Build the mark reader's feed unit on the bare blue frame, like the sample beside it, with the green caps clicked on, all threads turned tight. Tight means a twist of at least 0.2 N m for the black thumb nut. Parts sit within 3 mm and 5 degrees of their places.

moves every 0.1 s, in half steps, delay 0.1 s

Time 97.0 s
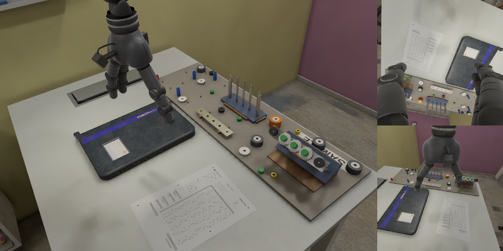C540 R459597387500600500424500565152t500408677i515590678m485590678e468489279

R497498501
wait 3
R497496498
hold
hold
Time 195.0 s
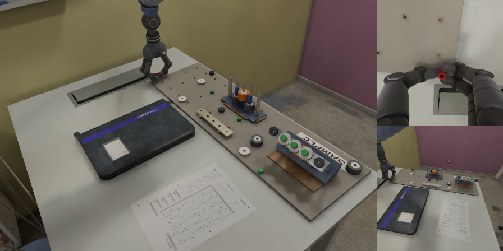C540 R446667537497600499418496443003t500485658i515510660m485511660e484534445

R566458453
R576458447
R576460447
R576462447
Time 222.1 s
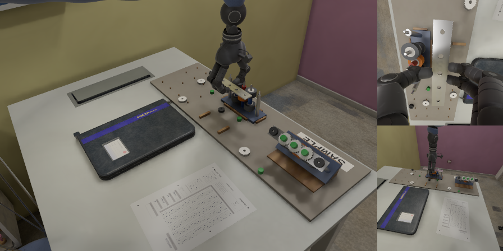C540 R524638467498600500418498443028t500474658i515524660m485524660e512517367

R557504544e496504565
R539518529
R518518513
hold
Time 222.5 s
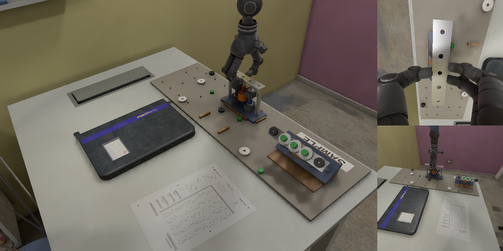C540 R535640475497600499418497443028t500474658i515524660m485524660e512518377

R497496496
hold
hold
R497502501502500496500
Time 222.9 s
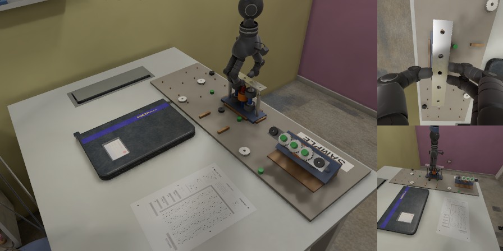C540 R535640475498600499418498443028t500474658i515524660m485524660e512518377

R497506501
R496506500
R498504499
R498504499
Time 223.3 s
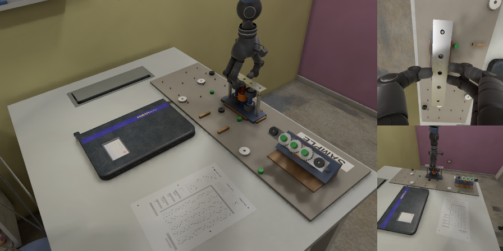C540 R535642476500600500418500443028t500474658i515524660m485524660e512518377

R496504498
R496502498
R496502498
R498502499
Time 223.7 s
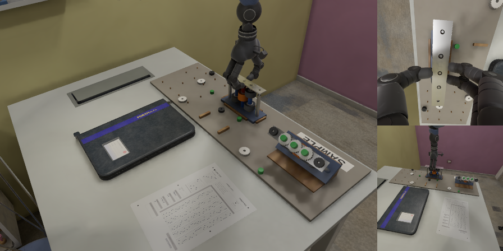C540 R535644476500600500418500443028t500474658i515524660m485524660e511519377

R498502499
R496506498
R496510498
R498510499
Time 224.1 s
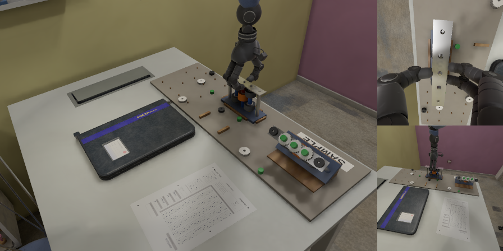C540 R535646476500600500418500443028t500474658i515524660m485524660e511520378

R498506499
R496502498
hold
hold
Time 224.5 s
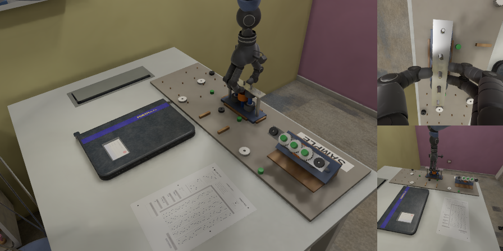C540 R535648476499600500418500443028t500474658i515524660m485524660e511520378

Rt500505499i500495498
Rt500498506i500500503m500500503
Rt500478518i500525518m500525518
Rt500451521i500551521m500551521
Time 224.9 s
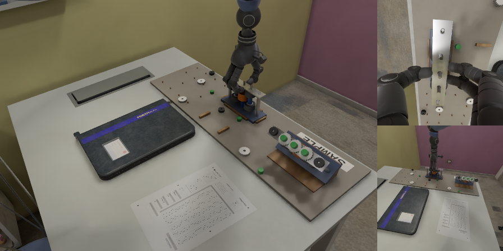C540 R535648476500600500418500443036t500469665i515528665m485528665e511520378

Rt500444513i500562513m500562513
hold
hold
Rt500489497i500507498m500507498
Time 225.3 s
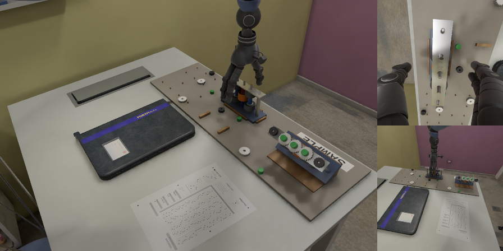C540 R535648476500600500418500443151t500415679i515588679m485588679e511520378

Ri500503499
R498494499t500502499i500497500m500497500
R498482499t500511500i500489500m500489500
R496470498t500511500
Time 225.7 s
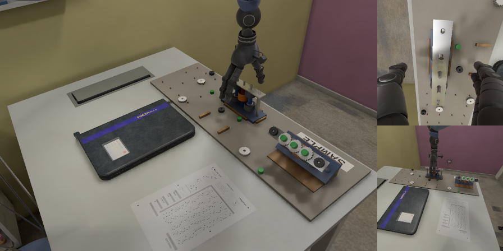C540 R535647476500600500418500443149t500414677i515585679m485585679e511520378

R496464498t500510499i500490499m500490499
R496466498t500507499i500490499m500490499
R496468498498498499500t500506499i500489499m500490499
R495470497500494500500t500505500i500489500m500489500
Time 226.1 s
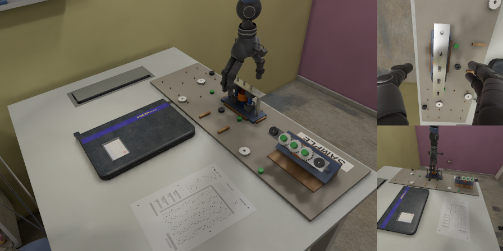C540 R535640476500600500418500442123t500426677i515571678m485571678e512518376

R490476498500488500500t500506500i500488500m500488500
R486480496500482500500t500507500i500487500m500487500
R483482499500478500500t500508500i500488500m500488500
R484484497500478500500t500508500i500488500m500488500
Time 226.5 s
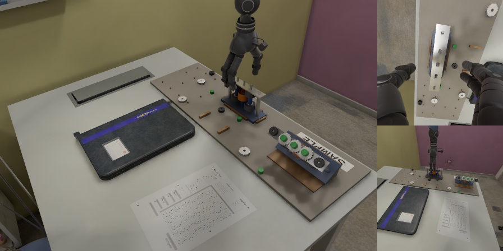C540 R533636475500600500426500432102t500433677i515557678m485557678e512517374

R484484497498478499500t500509500i500488500m500488500
R484484497497478501500t500509500i500488500m500488500
R483484499499476502500t500509500i500488500m500488500e499492506
R481484498500476500500t500509500i500488500m500488500e501492503
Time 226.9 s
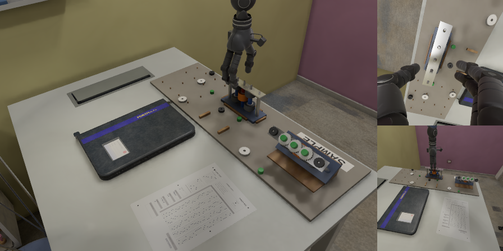C540 R529633475500600499440499420078t500443677i515543678m485544678e512515374

R482482496500476500500t500510500i500488500m500488500e502494501
R482486496499474502500t500512500i500488500m500488500
R482492496500474500500t500512500i500488500m500488500
R482502496500476500500t500512500i500495500m500495500
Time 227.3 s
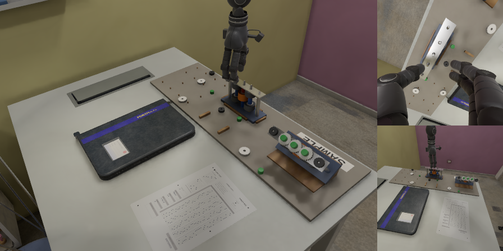C540 R526631474500600499456499410051t500456677i515530678m485530678e512514372

R482506496500476500500t500512500i500495500m500495500
R481508498498474499500t500512500m500497500
R484508497498474499500t500501500i500499500m500499500
R482510496499476502500t500506498i500493498m500493498
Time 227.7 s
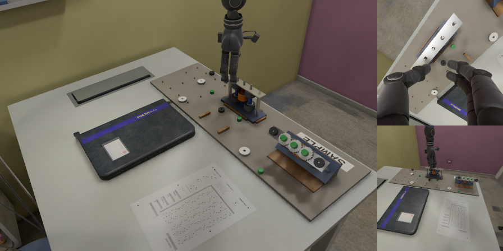C540 R523634474501600498475499403034t500469677i515525678m485525678e512515373

R482518496499478502500t500504500i500499500m500499500
R484524497500478500500t500507499i500497499m500497499
R484526497500478500500t500512497i500493498m500493498
R484526497500478500500t500502501i500502501m500502501
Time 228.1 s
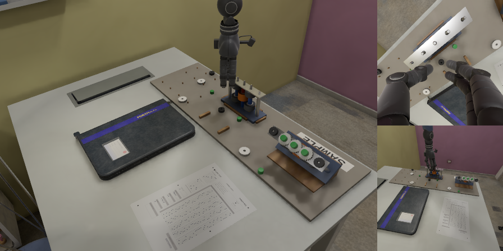C540 R519639473500600498492498400024t500475675i515521677m485522677e512516374

R484528497500480500500t500502500i500499500m500499500
R486530496500480500500t500496502i500505502m500505502
R488530497500482500500
R488528497500484500500e498506510
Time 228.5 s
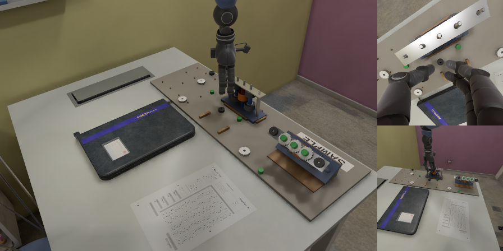C540 R517647473500600497507497400025t500475676i515523678m485523678e512518376

R488530497500484500500e498504514
R488530497501484498500i500501500m500501500
R490526498501488498500
R492520498500492500500
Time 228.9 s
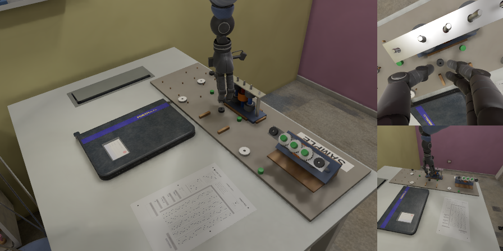C540 R515654473501600497519497402027t500475676i515524678m485524678e511519378

R494516499500494500500
R495514497502496501500
R495514497502496501500
R496514498
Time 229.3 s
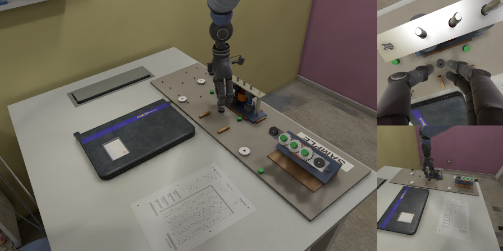C540 R514658473501600498523498403028t500475676i515524678m485525678e511521379

R496506498500498500500
hold
hold
R498496499
R498498499
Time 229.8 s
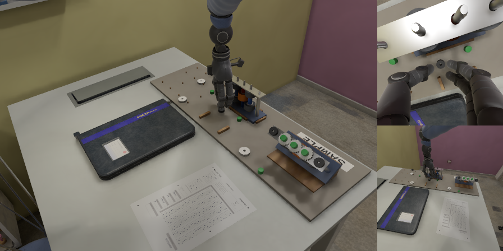C540 R514660473500600498523498403028t500475676i515524678m485525678e511521379

R498508499
R498520499
R496524498
R496522498
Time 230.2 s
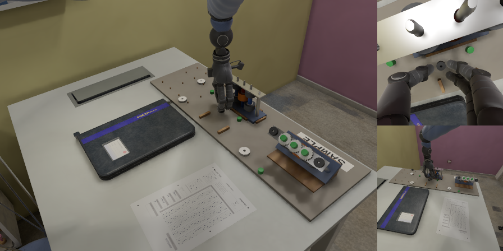C540 R514664473500600498523498403028t500475676i515524678m485525678e511523381

R498516499
R498508499
R496504498
R496504498
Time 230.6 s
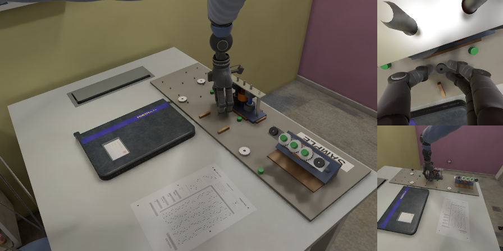C540 R514667473500600498523498403028t500475676i515524678m485525678e511524382

hold
hold
Rt500503500i500496500m500495500
Rt500504500i500495500
Ri500495500m500495500
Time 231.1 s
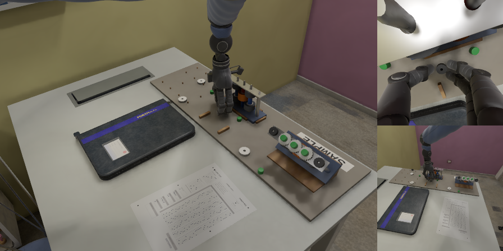C540 R514667473500600498523498403025t500475676i515523678m485523678e511524382

Rt500505500i500495500m500494500
Rt500505500i500495500m500495500
Rt500505500i500495500m500494500
Rt500506500i500495500m500494500
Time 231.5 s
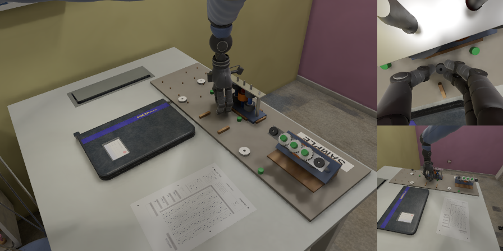C540 R514667473500600498523498403017t500478677i515517678m485517678e511524382

R500500496498500499500t500502499i500499499m500499499
Rt500505498i500497499m500497499
Rt500508497i500496498m500496498
R497498496t500510496i500494498m500494497
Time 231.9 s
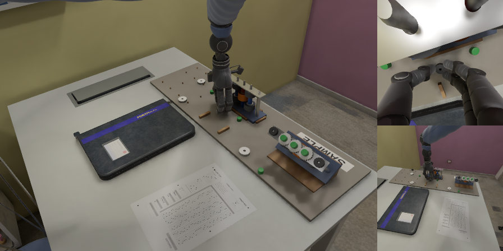C540 R514667473500600498523498403015t500478677i515516678m485516678e511524382

R497484496
R500466496m500494498
R512444493500492500500i500494498
R527428489500484500500m500493498e504472478
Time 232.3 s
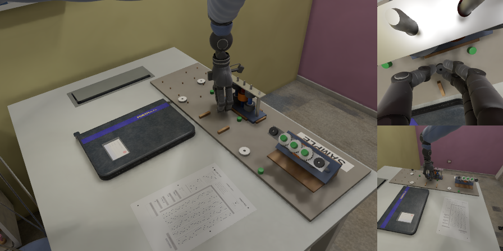C540 R515663472501600498524498403013t500480676i515516678m485516678e511522379

R537416482498478499500
R542410482498476499500
R545414479498476499500
R548420478500472500500
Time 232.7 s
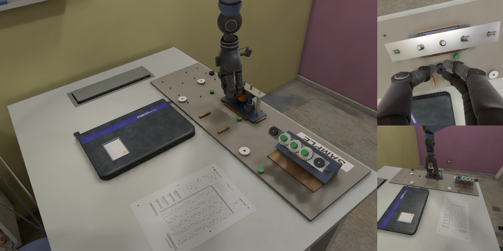C540 R524645469501600498540498408013t500480676i515516678m485515678e512516370

R553436476500468500500
R558456474498468499500
R563478474498468499500
R560494475498466499500
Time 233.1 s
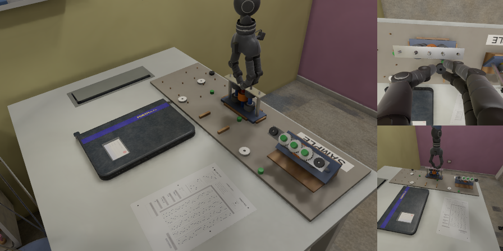C540 R536633464502600499561498421013t500480676i515516678m485515678e512514364

R545504479498474499500
R526506486499484497500e499498506
R511504492501492498500
R501498498
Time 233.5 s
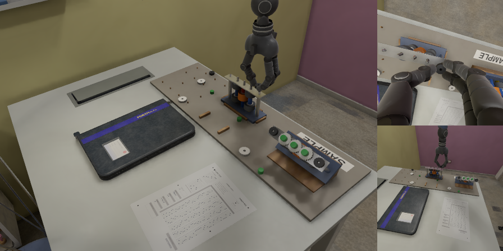C540 R546635460502600498574497432013t500480676i515516678m485515678e512514363

hold
hold
R498502499
R499506497
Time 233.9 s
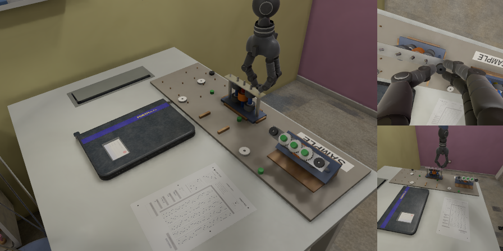C540 R546635460502600499574497433013t500480676i515516678m485515678e512514363

R497506496
R496504498
R496504498
R496504498
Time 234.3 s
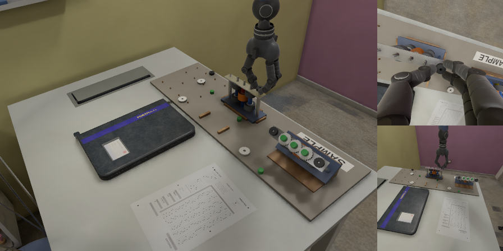C540 R546637460502600499574497433013t500480676i515516678m485515678e512514364

R498502499
hold
hold
hold
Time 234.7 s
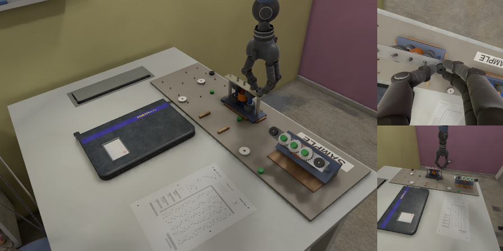C540 R546638460502600499574497433013t500480676i515516678m485515678e512515364

R496500498t500509497i500492497m500492497
R496504498500506500500m500491497
R497502501500540500500
R496496503500576500500
R496494503500592500500
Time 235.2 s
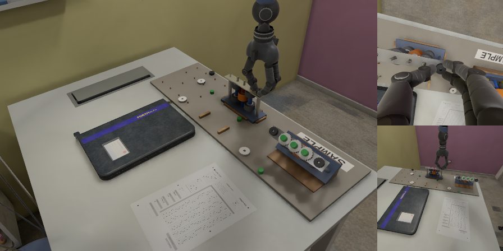C540 R546639460502600498558497419013t500480676i515515678m485515678e512515365

R499496502501596498500e501500516
R499496502501598498500
R500494500502598501500
R500496500502598501500
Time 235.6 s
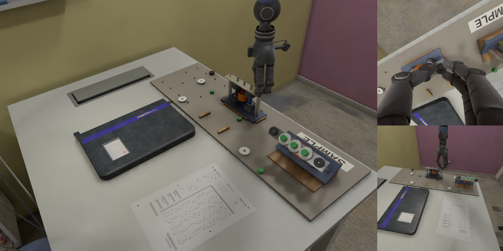C540 R546639460500600497489497401013t500481676i515516678m485516678e512516366

R500496500500598500500
R500496500501598498500
R498496499501598498500e501506503
R499496497502596501500
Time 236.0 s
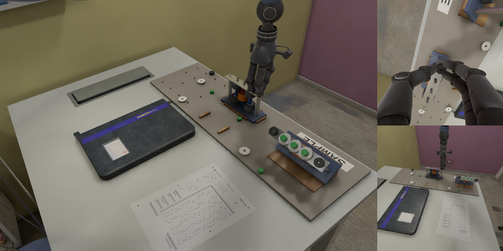C540 R547639460498600498424497435013t500481676i515516678m485516678e512518365

R499496497502594501500
R499496497501592498500
R497496496501592498500e503502499
R497494496502594501500
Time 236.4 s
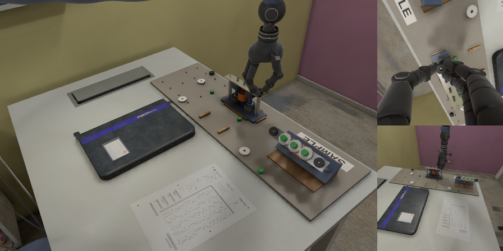C540 R547639459498600500400498500013t500481676i515516678m485515678e512518363

R497494496502594501500
R497496496500594500500
R497496496500592500500
R495496497500592500500
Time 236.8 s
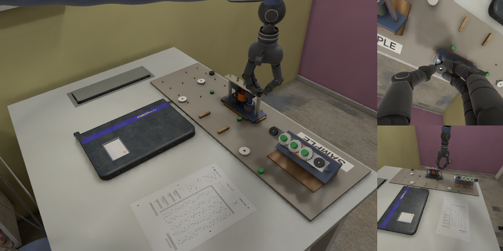C540 R547639459498600502425497566013t500480676i515515678m485515678e512520360

R495496497500594500500e498498499
R495496497500594500500
R495496497500592500500
R495496497501592498500
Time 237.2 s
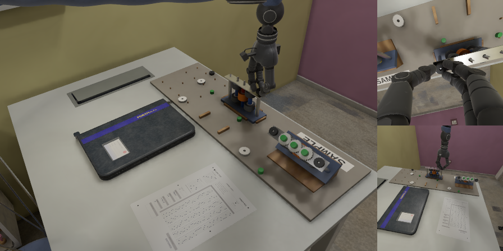C540 R546639459500600503487497599013t500480677i515515678m485515678e512520359

R495496497501592498500
R494496499502594501500
R494496499502594501500
R494496499500592500500e500502513
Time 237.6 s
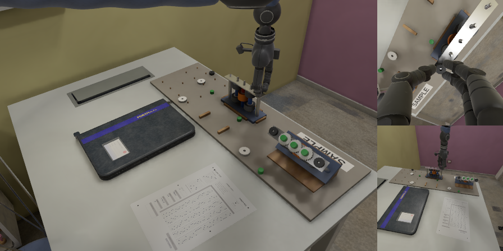C540 R546639459502600503556496583013t500480676i515515678m485515678e512521358

R493496501500592500500
R493496501500594500500
R493496501500574500500
R494496499500536500500
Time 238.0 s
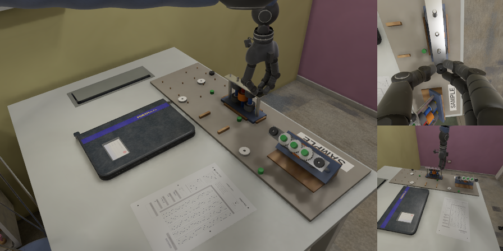C540 R546639459503600501596497528013t500480676i515515678m485515678e512521360

hold
hold
Rt500507498i500493498m500492497
R494492499500492500500t500502499i500497499m500497499
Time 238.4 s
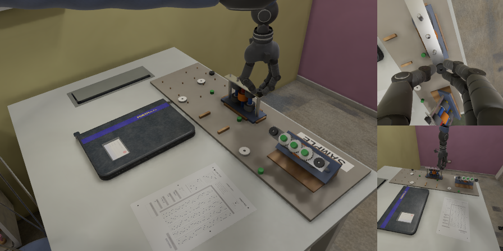C540 R546639459503600501598497519013t500481676i515516678m485515678e512521360

R494490499500460500500t500499500i500501500m500501500
R496488498500426500500t500498500i500502500m500502500
R497488496500408500500t500497500i500502500m500503500e502492501
R497490496500406500500t500496500i500503500m500503500
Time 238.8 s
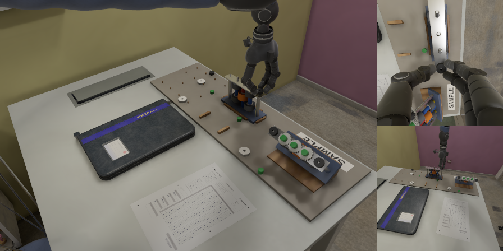C540 R546638459503600502579496561018t500479677i515519679m485518679e512520358

R498494499500408500500t500498500i500502499
R501498498499408502500m500502499
R501498498499408502500i500502499m500503499
R501498498500408500500
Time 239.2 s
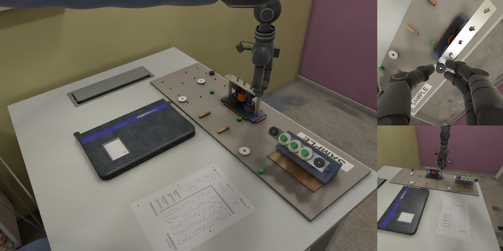C540 R546638459500600503519497598022t500476677i515521678m485521678e512520358

R501496498501408498500i500501500m500501500
R501494498500408500500e501494516
R499494497498408499500
R499496502500408500500
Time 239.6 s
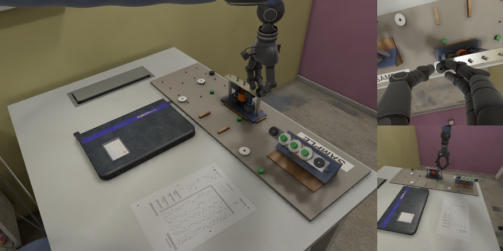C540 R547637459499600503451497587023t500476677i515522678m485522678e512519359

R500498500500408500500
R500496500500410500500
R497496501500410500500
R496496503499408497500e502492525
